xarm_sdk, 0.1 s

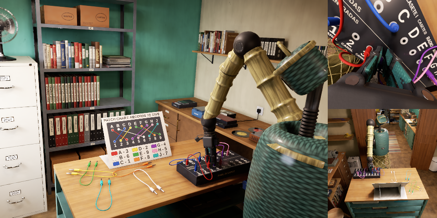R 571 -337 910, -17 -4 -99, 23 -97 0, 12. Camera -149 907 1575, 64 -72 -26, -74 -67 5
arm.set_servo_cartesian([571.1, -336.7, 909.9, -180.0, 9.8, 13.0])
arm.set_gripper_position(94)

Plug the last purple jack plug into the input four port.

arm.set_servo_cartesian([571.3, -338.4, 899.6, -179.7, 9.4, 13.0])
arm.set_gripper_position(0)
